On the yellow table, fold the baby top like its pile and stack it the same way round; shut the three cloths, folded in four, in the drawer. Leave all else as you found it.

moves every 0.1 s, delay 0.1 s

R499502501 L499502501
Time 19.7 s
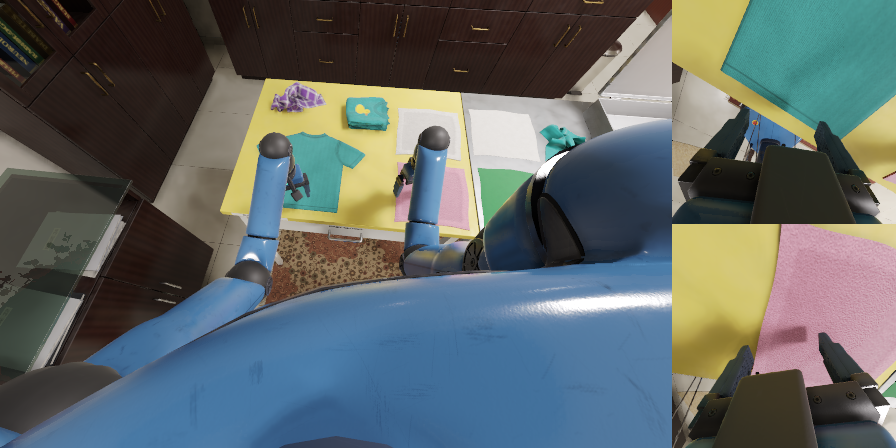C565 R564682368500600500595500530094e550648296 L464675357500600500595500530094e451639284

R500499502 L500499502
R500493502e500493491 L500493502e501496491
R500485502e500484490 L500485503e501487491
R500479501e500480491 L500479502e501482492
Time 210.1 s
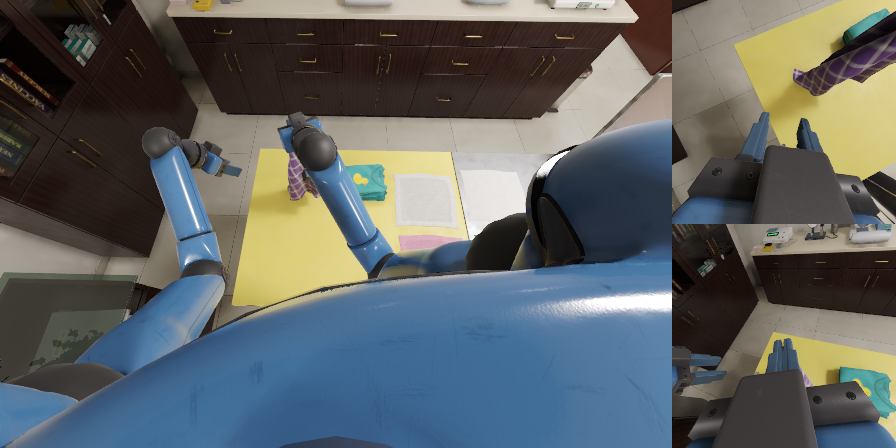C566 R472624380464548580592501540001e532648285 L421661372528588538580500440041e429637279

R501493486501490501500
R502494486501490501500
R502495486502490501500
R502496486502490501500
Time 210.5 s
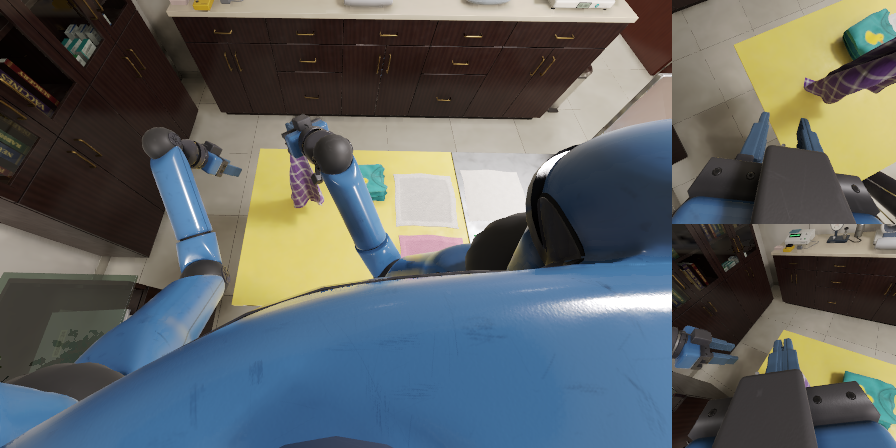C566 R472621374452545575584501554001e535649282 L421661372528588538580500440041e429637279

R502495486501490501500
R502496486501490501500
R502497487502489501500
R503497488501490501500
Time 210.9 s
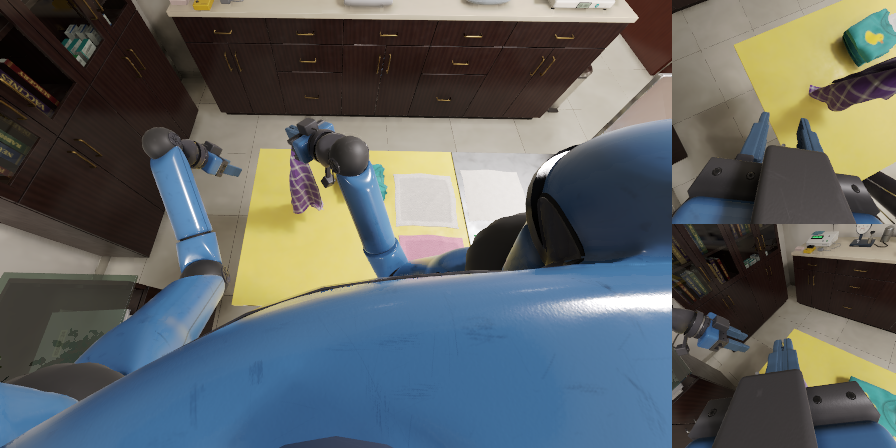C566 R473618368440543568575500566001e539650280 L421661372528588538580500440041e429637279

R503497488501491501500
R502499490501493501500
R502500493501495501500
R501500497
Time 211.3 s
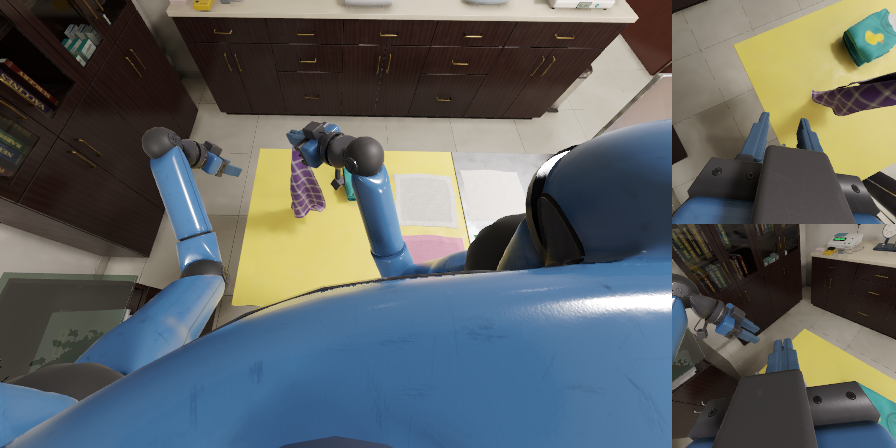C566 R474617363431541560566500575001e541651278 L421661372528588538580500440041e429637279

R500500499500499500500
hold
hold
hold
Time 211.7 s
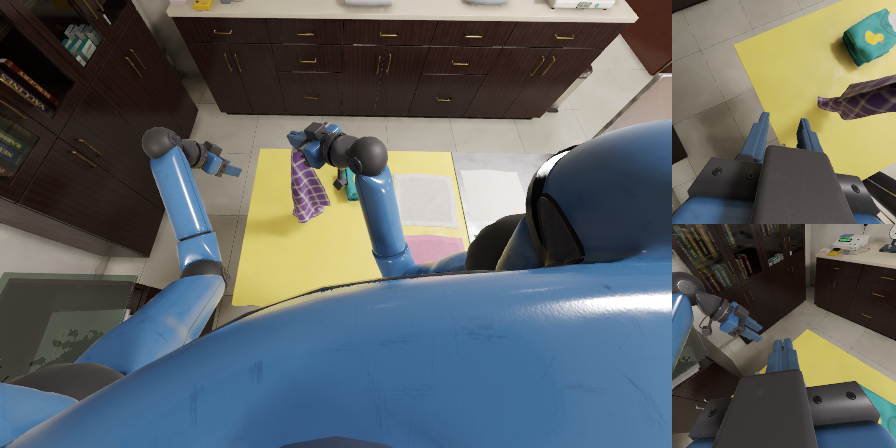C566 R474617362430540559564500577001e542651277 L421661372528588538580500440041e429637279

hold
hold
hold
hold
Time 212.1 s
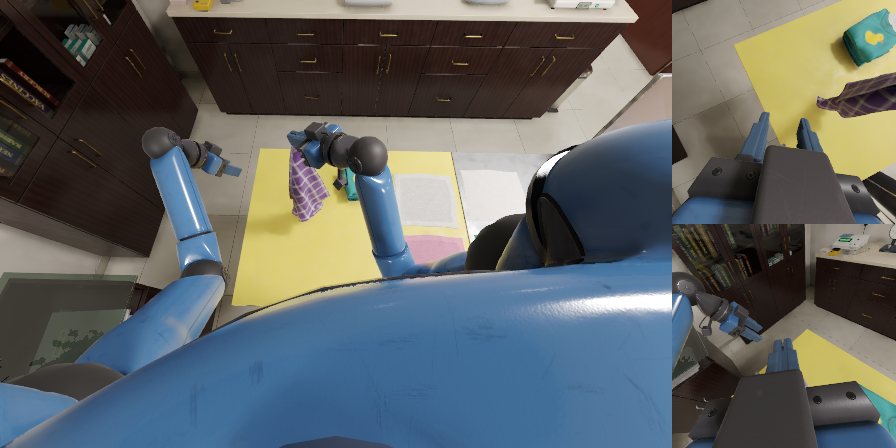C566 R474617362430540559564500577001e542651277 L421661372528588538580500440041e429637279

hold
hold
hold
hold
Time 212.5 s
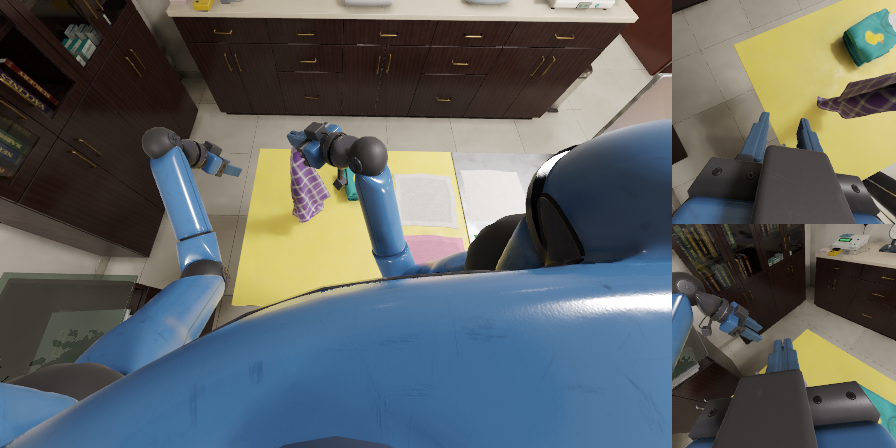C566 R474617362430540559564500577001e542651277 L421661372528588538580500440041e429637279

hold
hold
hold
hold
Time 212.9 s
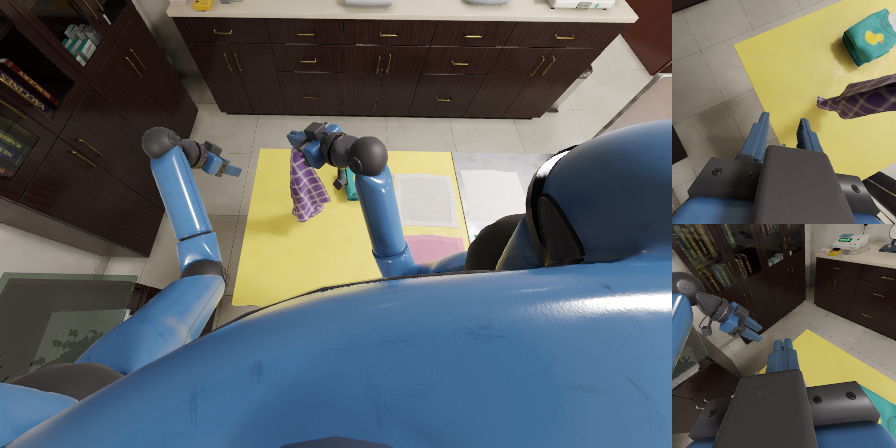C566 R474617362430540559564500577001e542651277 L421661372528588538580500440041e429637279

hold
hold
hold
hold
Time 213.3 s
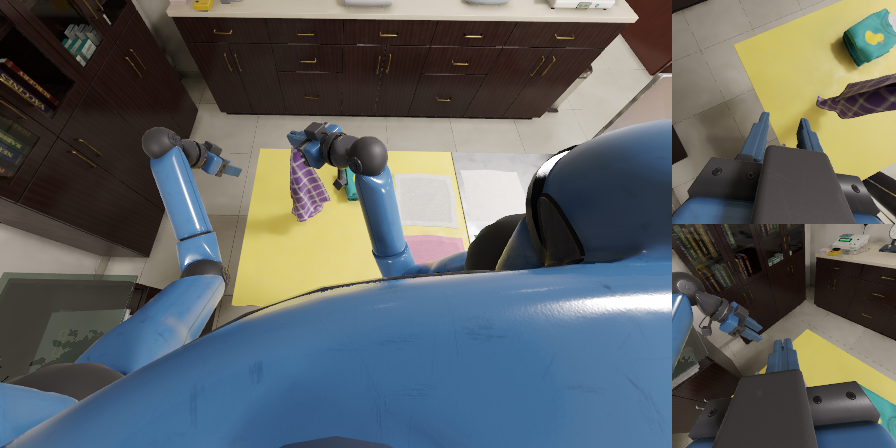C566 R474617362430540559564500577001e542651277 L421661372528588538580500440041e429637279

hold
hold
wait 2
R499501502498501500500 L499502499500500499500
R498500504497503500500 L498504498502500498500
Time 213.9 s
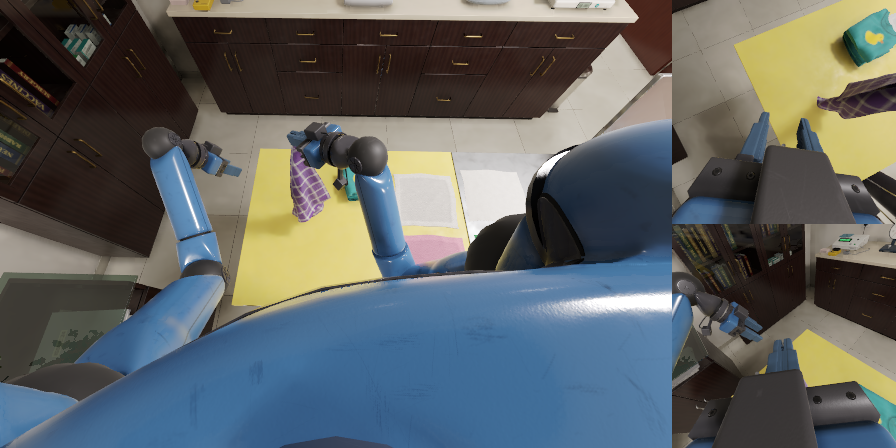C566 R474617362430541559564500577001e542651277 L421661372528588538580500440041e429637279

R497499507495505500500 L497506496503501497500
R495499508493507499500 L497506495504501497503
R495498509492508499500 L496507495504501497500
R495498509492508499500 L496508495505501496504
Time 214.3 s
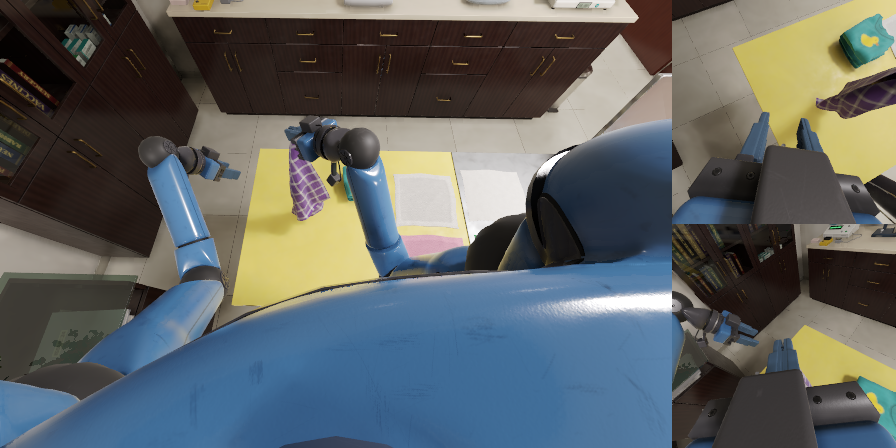C566 R473616365435546561571506570001e538649282 L419663371532585542580500440041e428639276

R495498509492508499500 L497508495505501496500
R496499509492509499500 L496508495505501496500
R496499509492509499500 L496507495505501496500
R496498508492509500500 L497507495504501496503
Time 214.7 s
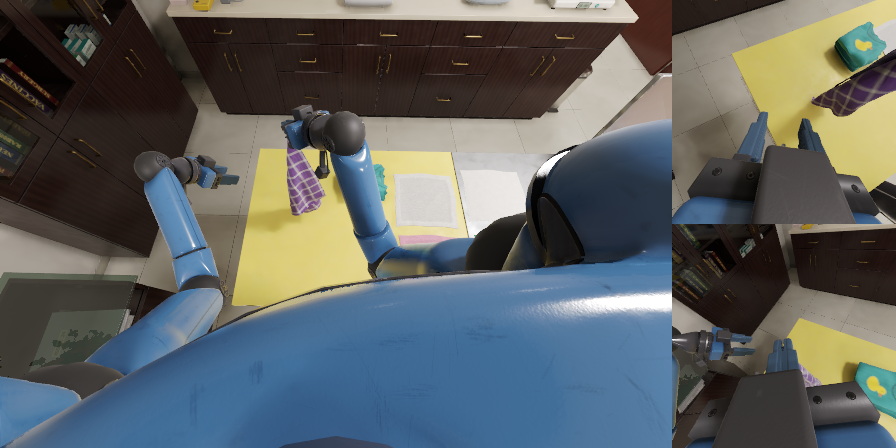C566 R471615370444555562579513559001e532647290 L417666369538580547579499438045e428641271

R496498508492508500500 L497507496504501497500
R496499508492508499500 L497507497505501497500
R496499508491509499500 L497506497505501496500
R497499507492509500500 L497506497505501496503
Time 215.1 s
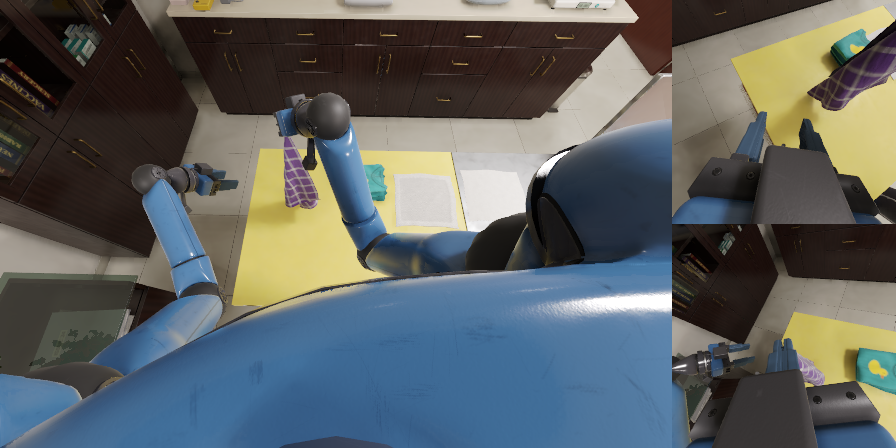C566 R469614373453563562586519547001e525643297 L416668367543574552578499437048e427643268

R497499506493508501500 L497506497504501497500
R497500506493508503500 L498506497504501497500
R498500506493509504500 L498506497504501497500
R498500506493509505500 L498506497503501497500
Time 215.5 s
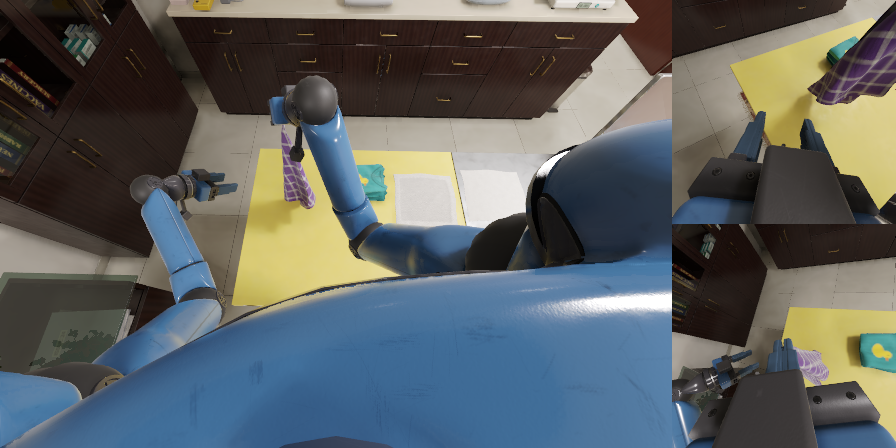C566 R468613376459569560591527532001e520639303 L415671366547568556577500436051e427644265

R497500506494508505500 L498505498503501497500
R497499506494508505500 L498505498504501497503
R497499505493509505500 L497506498504500497500
R498500505493509505500 L497506498503500497504
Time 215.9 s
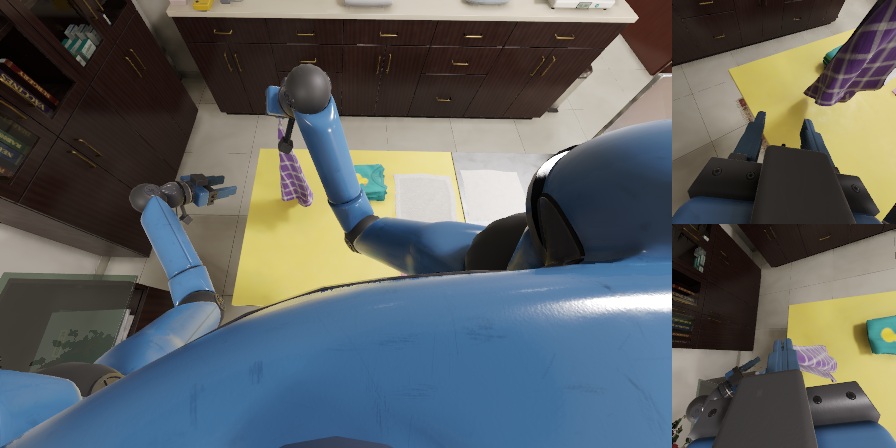C566 R466613379461571558592536517001e518637306 L414672365551563559576499435051e426644263

R498500505494508505500 L498505498503501497500
R498500505494508505500 L498505498503501497500
R498500505493509505500 L498505498504501497500
R498500505493509504500 L499505498504501497500
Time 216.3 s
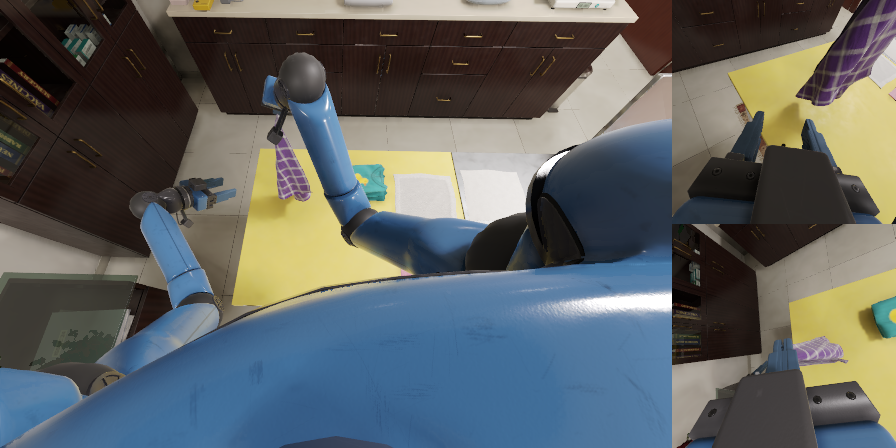C566 R465612381463574556590544502001e516634309 L413674364555557561575499434055e426645262

R498500504494508504500 L499505498503501497503
R498500504494508505500 L498505498503501497500
R498500504493509505500 L498504498504501497500
R498500504493509505500 L499504499504501497500
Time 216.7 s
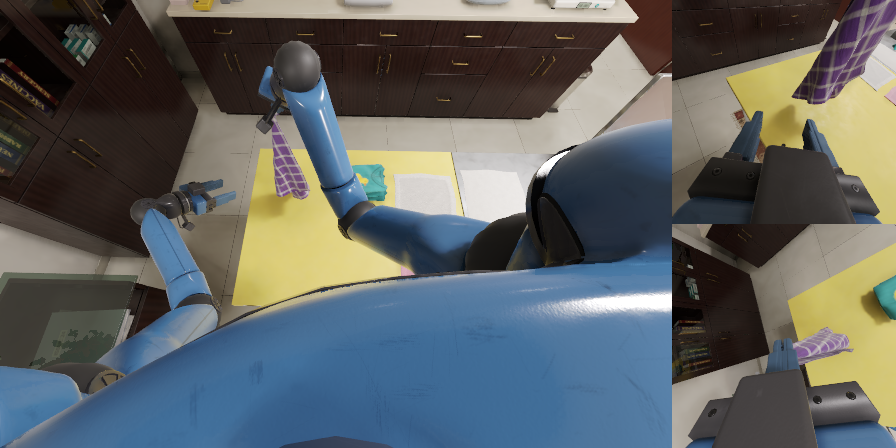C566 R464612383465577553586549485001e514631312 L412676363558551563574499432058e425645261

R498500504494508505500 L499504499503501497500
R498501504494508505500 L499504499503501497500
R498500504494508505500 L500504499503501497503
R498501504493509505500 L500504499503500497500
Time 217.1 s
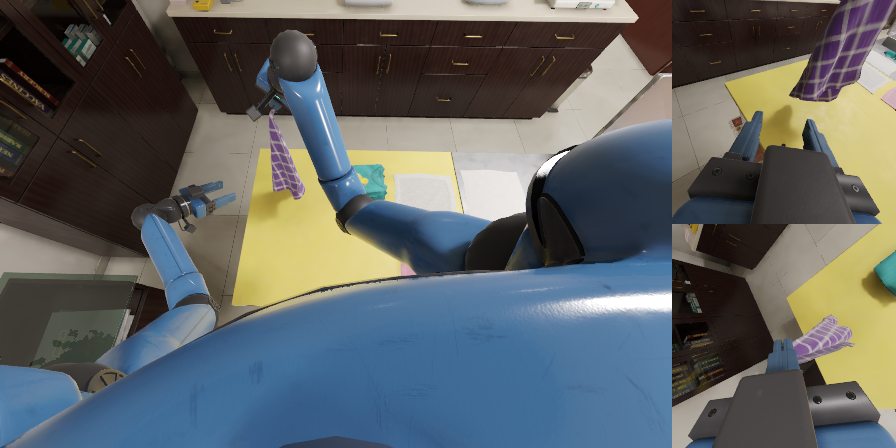C566 R463612385465580550579553470001e513629315 L412678363562545564573499431058e424644261

R498501504494509505500 L499504499503500498500
R499501504495509504500 L500504499503501498500
R499500504496510505500 L500503499503501497503
R498501503496510505500 L500504499502501497500
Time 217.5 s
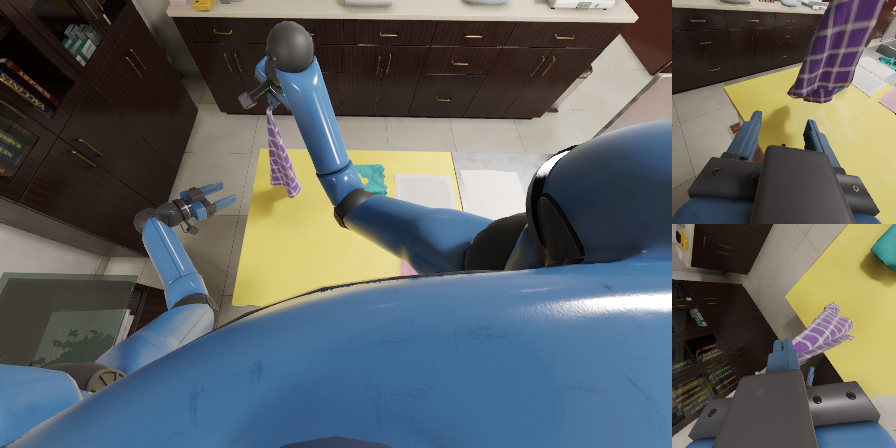C566 R463612387466581548570555455001e512627317 L412679362564540566572500431061e423644261

R498501503495510505500 L500504499502501498500
R498501503495509505500 L500504499503501498500
R498501504496509505500 L500504499503500498500
R499501504496510505500 L500503499502500498500
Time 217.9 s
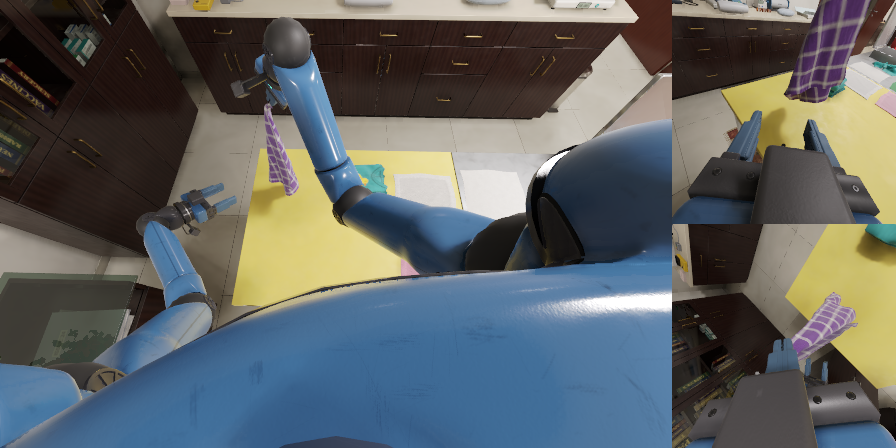C566 R462612389467582547558557441001e511625318 L412680362566535567571499430061e422644262

R499500503495510505500 L500503499502501498500
R499500503495510505500 L500503500502501498500
R498501503496510504500 L500504500502501497500
R498501503496510504500 L500503499502500497500
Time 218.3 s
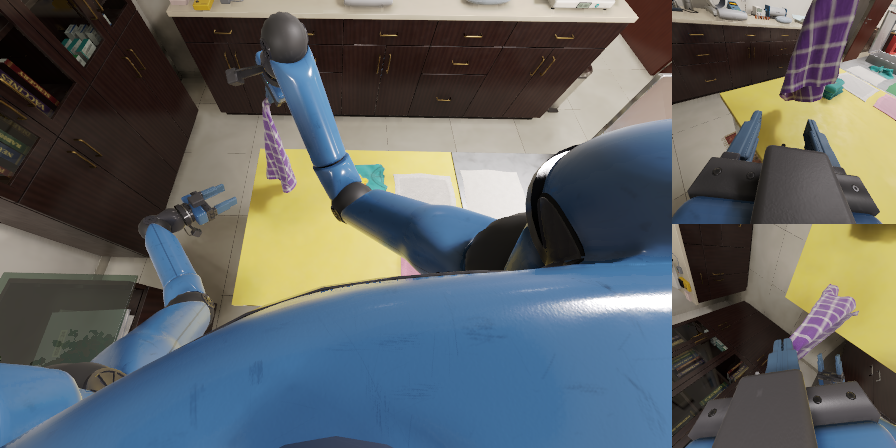C566 R461612391468583546544556429001e510624320 L412681362568531567570499429061e421643263

R498501503496509505500 L500503499503500498500
R499501503496509505500 L500504499503501498500
R499501503495510505500 L500503500502501498500
R499500503495510505500 L500503500502501498500
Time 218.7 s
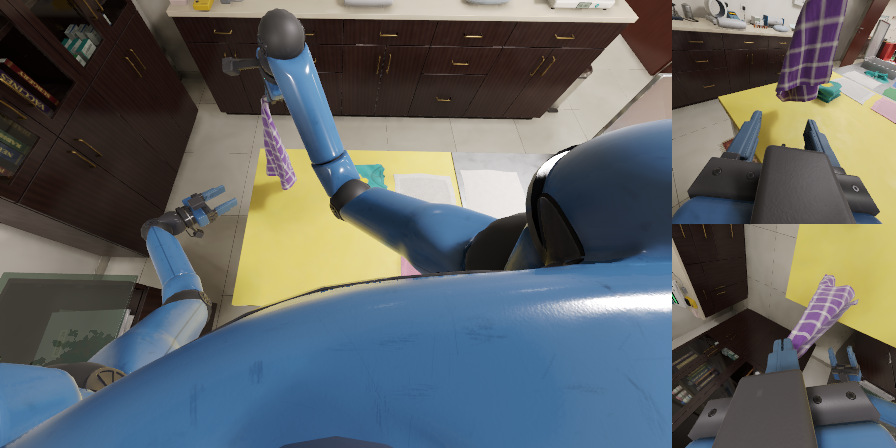C566 R460612392469584545529554421001e510623321 L412682362569525567570499428061e420642264

R499501502496510505500 L500503500502501498500
R499501502496510505500 L500502500502500498500
R498501502496509505500 L500502499502500498500
R499500502496508505500 L500503499502501498500
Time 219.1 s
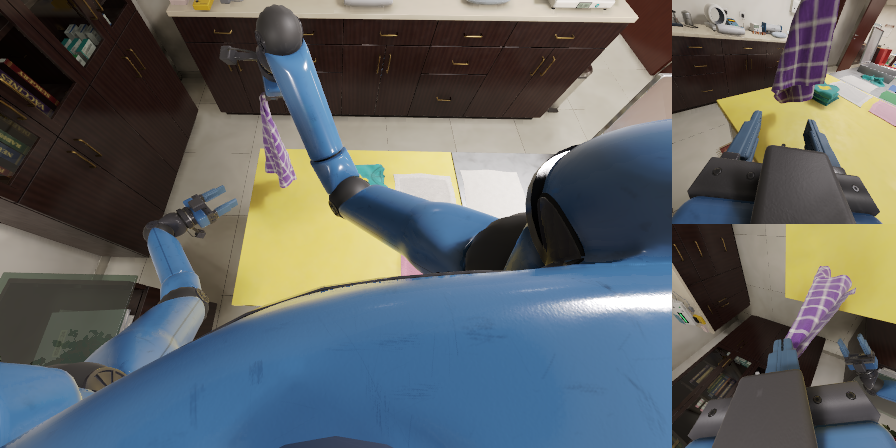C566 R460612393469584544512549414001e509621322 L412683361571521568569499428061e418641265

R499500502497507504500 L500502500502501498500
R500501501498505502500 L500502500
R500501500499503501500 L500502500501500499500
hold
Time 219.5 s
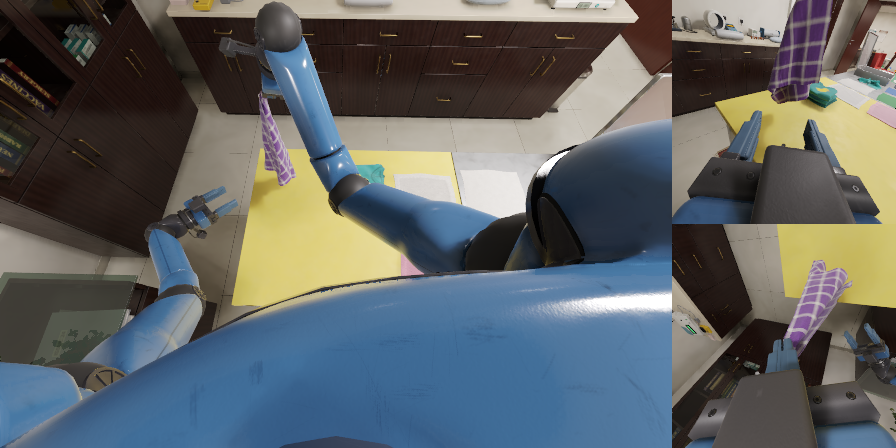C566 R459612394469585543502546411001e509621322 L412683361572518567569499427061e417640266

hold
hold
hold
hold
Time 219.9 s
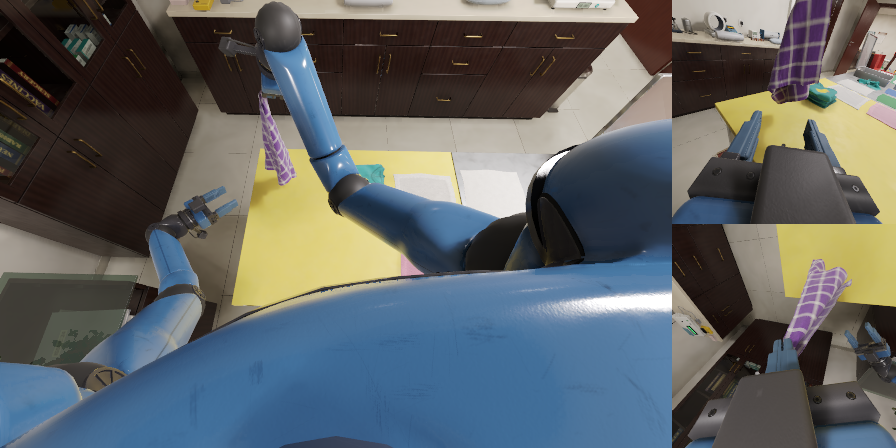C566 R459612394469585544501546411001e509620322 L412683361572517568569499427061e417640267

hold
hold
hold
hold
L502500499499498501497
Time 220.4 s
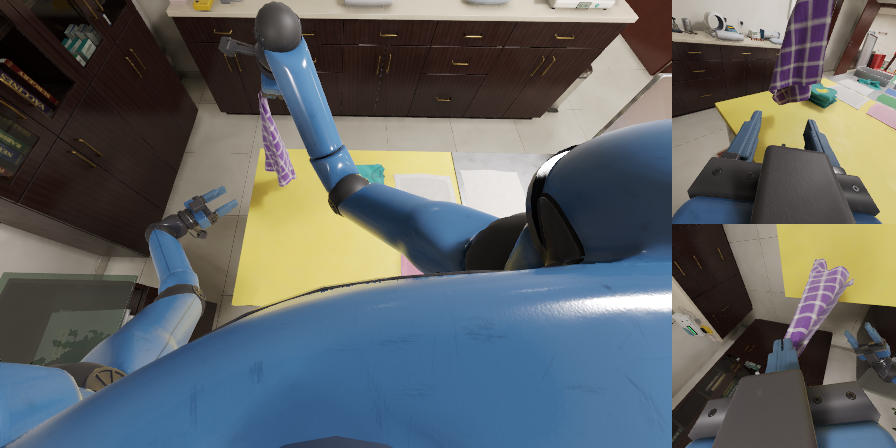C566 R459612394469585544502546411001e509621322 L412683361572517568569499427061e417640266

L505499497498495501500
L510498496497493502500
L513497496497491502500
L515497496496490502500
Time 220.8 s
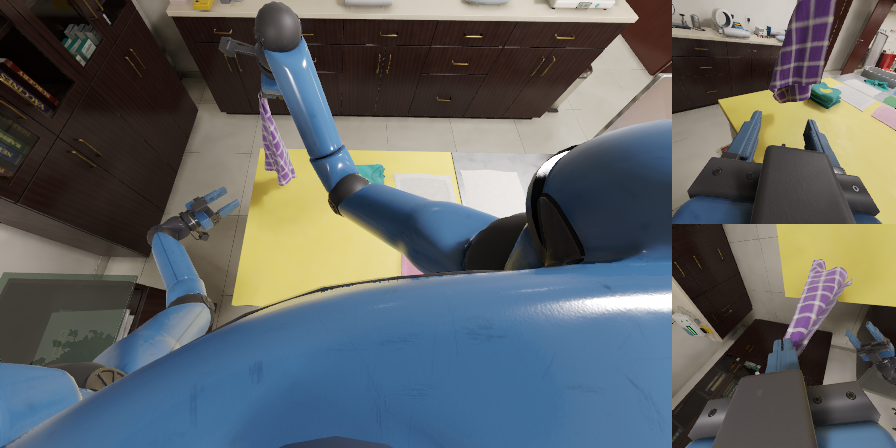C566 R459612394469585544502546411001e509620322 L414682360567521571573499432061e423644260

L515497496496489503493
R500501500 L515496497496489503500
L516496497496489502500
L517497499496489503500
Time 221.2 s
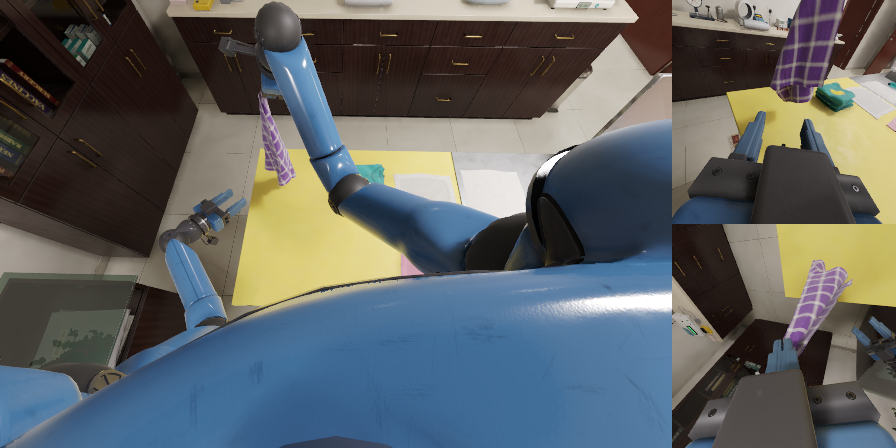C566 R459612394469585544502546411001e509620322 L420680359554528580583498445051e434650248

L517497500496490503495
L517497501496490503500
L517497501496489503500
L518497502496489502500
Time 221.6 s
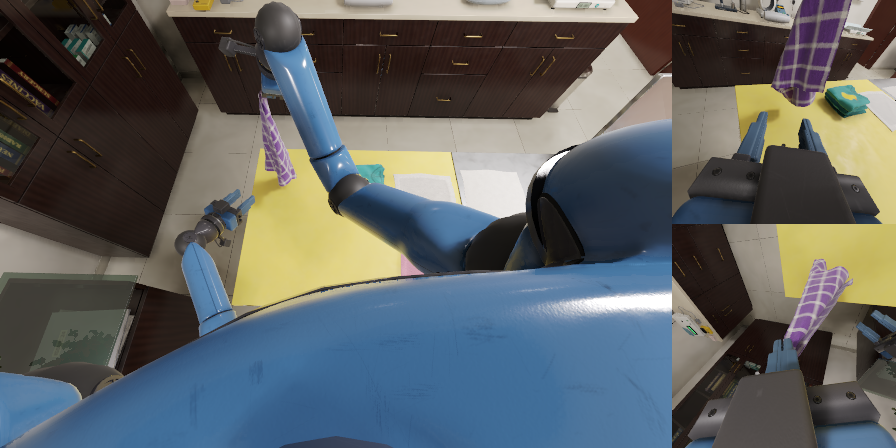C566 R459612394469585544502546411001e509621322 L428679359539536585591499459046e442651238

L518498503496489502496
L518498505497489502500
L518498505498489501500
L519498506498488500500
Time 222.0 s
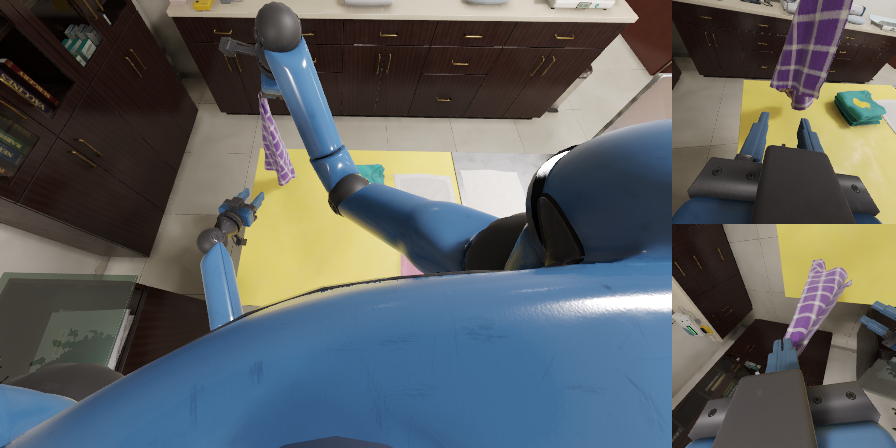C566 R459612394469585544502546411001e509621322 L436677360522542588597500475042e445651232

L521498507498488500496
L522497508498488500500
L522497508498488500500
L522498508498489500500
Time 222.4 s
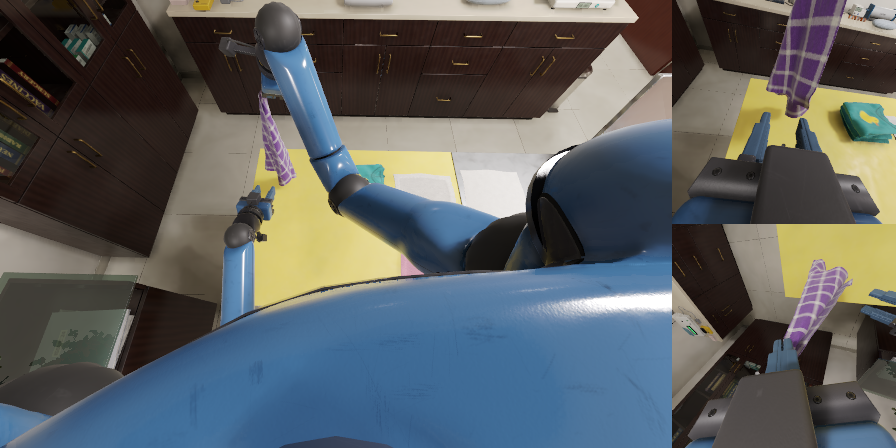C566 R459612394469585544502546411001e509621322 L445675363506545589600500493038e445651231

L521499508498489500500
L516499507499491500500
L511499505500494500497
L506500502500497500500
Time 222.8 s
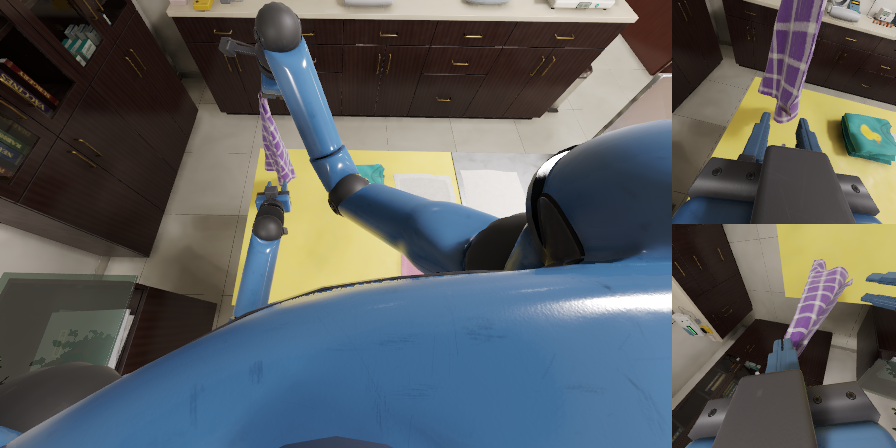C566 R459612394469585544502546411001e509621322 L454674366492547588600501508038e445651236

hold
hold
hold
hold
